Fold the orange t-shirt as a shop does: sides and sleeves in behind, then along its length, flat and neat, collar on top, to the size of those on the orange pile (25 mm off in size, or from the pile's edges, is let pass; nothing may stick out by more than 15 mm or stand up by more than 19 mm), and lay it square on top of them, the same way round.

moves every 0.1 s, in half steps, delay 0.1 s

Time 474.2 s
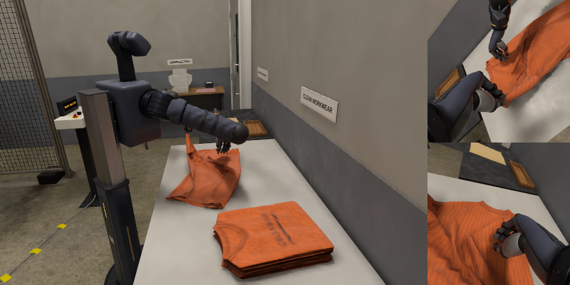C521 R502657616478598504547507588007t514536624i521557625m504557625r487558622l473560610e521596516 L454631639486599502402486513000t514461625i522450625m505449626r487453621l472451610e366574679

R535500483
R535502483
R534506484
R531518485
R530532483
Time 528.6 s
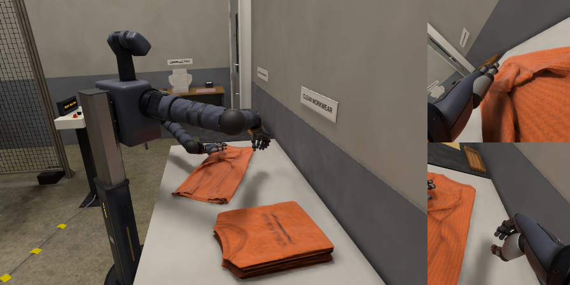C521 R548633566492599507565500576020t515530624i521564625m504564626r487565622l473567609e512569469 L496669616530590533440544434030t556397575i526357597m504347602r482355597l460379588e419609642

Ll500498497
hold
L500502500
L502512501500498500500
L502524501
L500528500
L500528500
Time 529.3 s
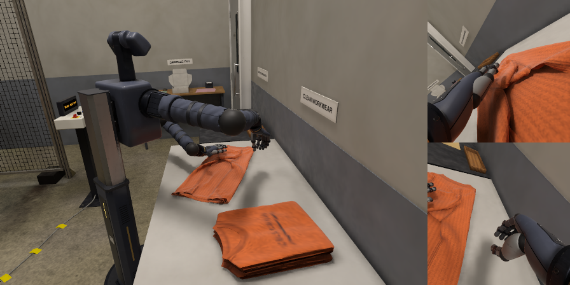C521 R548634566492599507565500576020t515530624i521564625m504564626r487565622l473567609e512569469 L497672616529590533440544433030t556397575i526357597m504347602r482355597l461380588e418611641

L500528500
L498526499
L500520500
L500516500e504502495
hold
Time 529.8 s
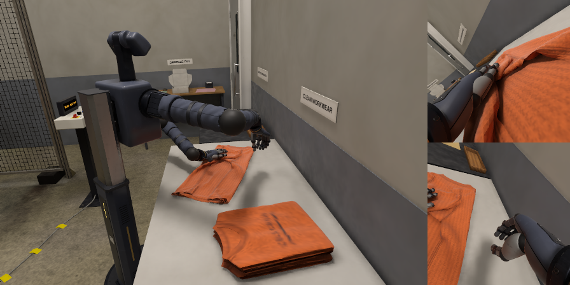C521 R548634566492599507565500576020t515530624i521564625m504564626r487565622l473567609e512569469 L497679616529590533440544433030t556397575i526357597m504347602r482355597l461380588e417614638

hold
hold
hold
L500502500499500502500
L500508500
L498510499
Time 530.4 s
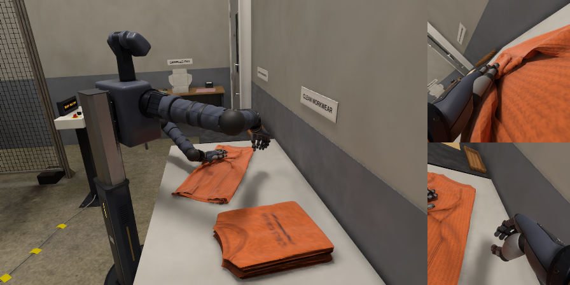C521 R548633566492599507565500576020t515530624i521564625m504564626r487565622l473567609e512569469 L497680616529590532440543433030t556397575i526357597m504347602r482355597l461379588e418614638

L498510499
L500510500
L500512500
L500512500
L500510500t500499500
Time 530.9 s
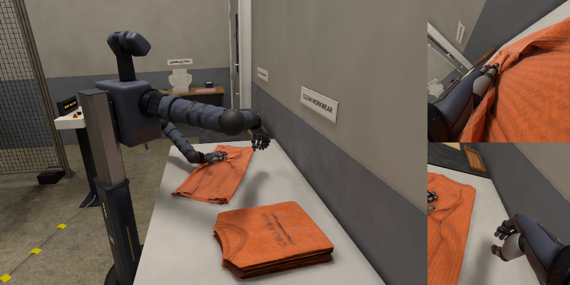C521 R548633566492599507565500576020t515530624i521564625m504564626r487565622l473567609e512569469 L497683616529590533440543433030t555396575i526357597m504347602r482354596l461379588e418615636

L500508500r500501501e491508498
hold
Lt501500500r500501502
R500500500 Ll500501501
Ll499498497
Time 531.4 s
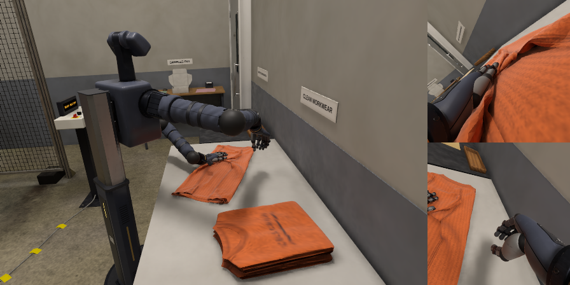C521 R548633566492599507565500576020t515530624i521564625m504564626r487565622l473567609e512569469 L497684616529590533440544433029t556396574i526356597m504346602r482354596l461379588e417617635

L499504502t499500501r500501501
L499506502t500501501r500500499l499497495
L499508502r500500499l499497495
Lr500502501l499497495
L499508502l500500498
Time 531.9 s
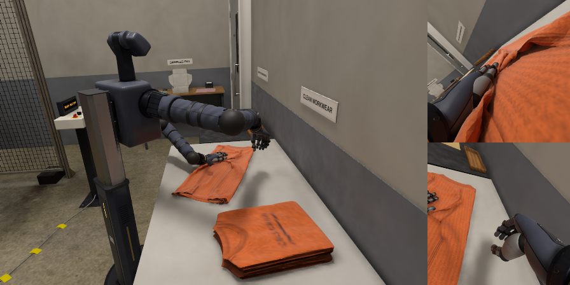C521 R548633566492599507565500576020t515530624i521564625m504564626r487565622l473567609e512569469 L497685616529590533440544433029t555396573i526356597m504346601r482354596l460379587e417617635

Lt501501502l500500498
L497508500i501501500l500500499
L497510500m500501501r500501502l499497495
Ll499497494
Lt501502502i500500501l499497494
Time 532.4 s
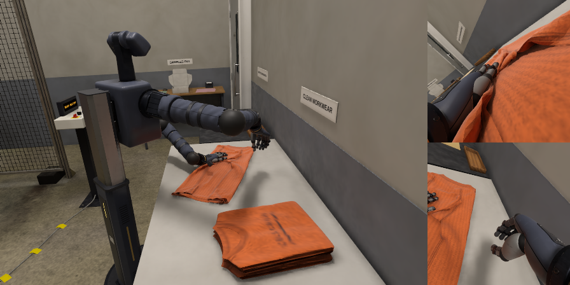C521 R548633566492599507565500576020t515530624i521564625m504564626r487565622l473567609e512569469 L497685616530590533440545433029t556396574i527357596m504346601r482355597l461379588e417617635

Ll500499497
Lt501502503m500502502l500500499
Ll500499498
Li500501501l500501500
L499510502l499498496
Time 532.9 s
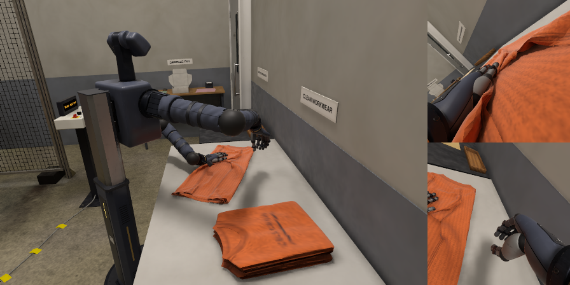C521 R548633566492599507565500576020t515530624i521564625m504564626r487565622l473567609e512569469 L497685616530589533441545433029t556396574i527356597m504347602r482355597l460379587e417617635

L499506502i500501501r500502502l500500499
L497496500496502505500t501502503l499497494
L497488503m500501502l499497494
L500480503499500504500l499497494
L500472503t500500501m500500501r500500501l500501500
L500464500t499500499i500499499m500500499r500499499
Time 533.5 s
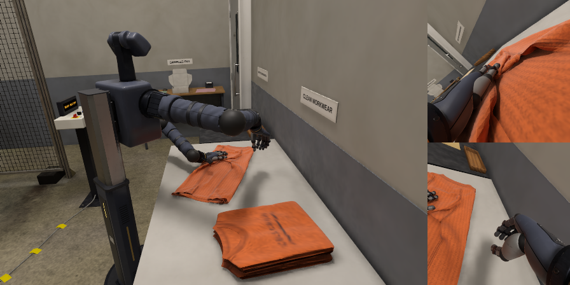C521 R548634566491599507565500576020t515530624i521564625m504564626r487565622l473567609e512569469 L497682616529590532439543433030t557398577i527357597m504347603r482357599l460378586e416616637

L500462500t499498498e504480517
L502462501t497498499m500500499l500497496e506480515
L500468500t493496499m500501500r500499499e504484514
L500474500t496498499m500497496
L500482500
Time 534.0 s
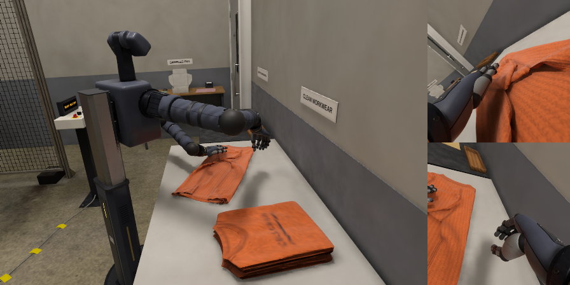C521 R548634566491599507565500576020t515530624i521564625m504564626r487565622l473567609e512569469 L497672616528591532439542433026t553395575i527356596m504351608r482355598l461380589e417612641

Lt502501500
L499498502t504501500
Lt503501500
hold
R498500496t500493500i500507500m500507500r501507500l500507500 L500496497t501500500l499498497
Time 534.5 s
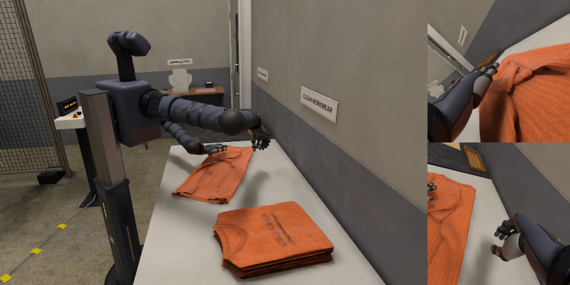C521 R548633566492599507565500576020t515530624i521564625m504564626r487565622l473567609e512569469 L497670616528591532439542433028t556396574i527356596m504350606r482355598l461379588e417611642

R493500486t500485500i500515500m500513500r501510500l500514500 L498484493496500502500t500500499
R488500477m500513500r501510500l500514500 L496472489492500504500t500500499
R485500469502500501500m500509500r500509500 L495466488490500505500t497499500
R484502466t500496500 L494464485489500507500t494498501
R483504465 L494460482489500507500t498499501e505482510
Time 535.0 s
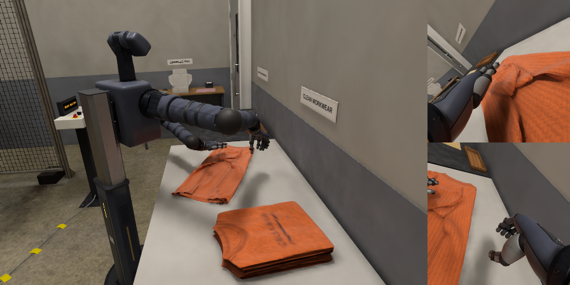C521 R546634560491599507565500576049t515515624i521579626m504578626r488577622l473582609e510567465 L496664613525593526438536431028t555396574i527356596m504350606r482355598l461379588e417609643

R483504465 L494460479489502507500e508482509
R483504462500502503500 L494460476489500507500e506488505
R481504460 L494462474488500505500t502501500m500501500e507492501
R481504463502500501500 L495462469488500505500t501500500m500497496e510492498
R483504465502500501500 L493466468488500505500t501500500m500496495e511494493
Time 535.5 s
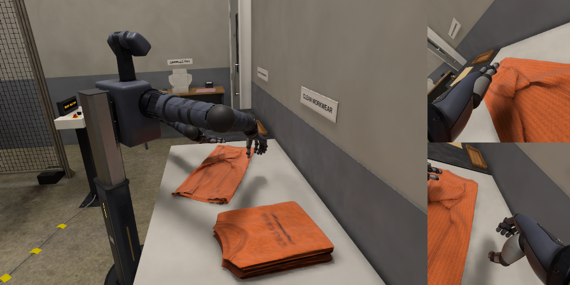C521 R541635550490599508565500576051t515514624i521579625m504579626r488579622l473582609e503562457 L494653606520597515436525427027t556396574i527356596m504352608r482355598l460379588e419606645

R483504467 L493474465490500505500t499500500
R485506469 L494480461490500505500
R485508471 L495486459489500504500t497499500
R486508473502500501500 L494488458489502504500t495498500
R488508474 L493488455489500504500t498499500m500501500
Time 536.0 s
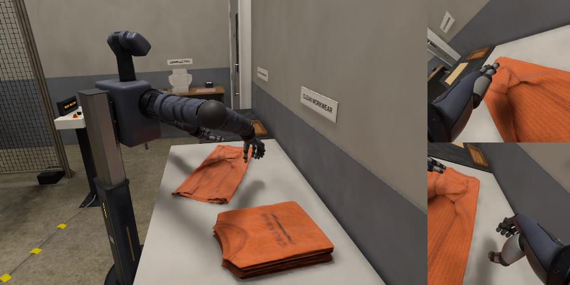C521 R536636541490599509565500576051t515514624i521579625m504579626r488579622l473582609e496557452 L492647595516599505435514425028t555396575i527356596m504350606r482355598l460379588e422606642

R487508476 L494488451492500504500t502501500m500497496
R487510478 L494490451492500504500t503501500
R488510480 L496492449490500502500e516502472
R490510481502500501500 L496494449493500502500
R490512484 L497494451494502500500
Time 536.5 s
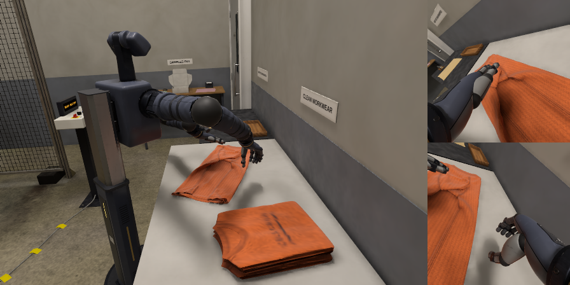C521 R533639535489599509565500576051t515514624i521579625m504579626r488579622l473582609e492554449 L490644581513599496435506425028t556396575i527356596m504350606r482355598l460379588e426607634

R492512485 L497496451493500502500
R495510488 L496496452494500500500t501500500
R495508490 L496498455494500500500
R495508493 L498500459
R494508495 L498498462497500500500t497499500e513496475
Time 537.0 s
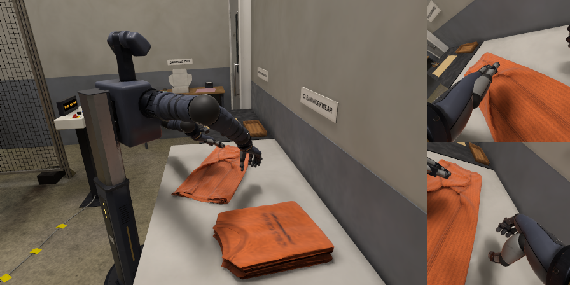C521 R531642531489599510565500576051t515514624i521579625m504579626r488579622l473582609e490552448 L490643568512599491434501425028t557397574i527356596m504350606r482355598l460379588e429609624

R497508495 L498498472e514488486
L500500487e510490495
L500500497t499500500
Lt502501500
hold
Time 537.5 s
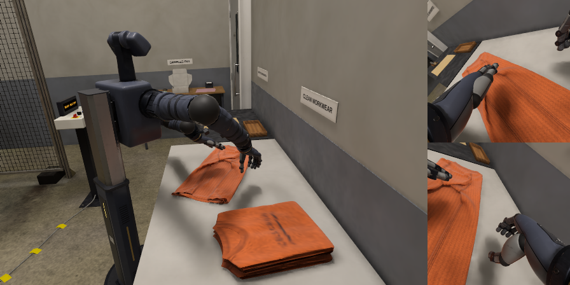C521 R531643530489599510565500576051t515514624i521579625m504579626r488579622l473582609e490552448 L490643563512599490434501425027t554396574i527356596m504350606r482355598l460379588e432608620

hold
Lm500496495l500497497
Lt507504502i499504504
Lt521527517i497513514m500503503r501504504l500498498
Lt517556535i496522519m500524515r502512511l503504505
Lt489582545i496528520m500538518r504525519l506509510
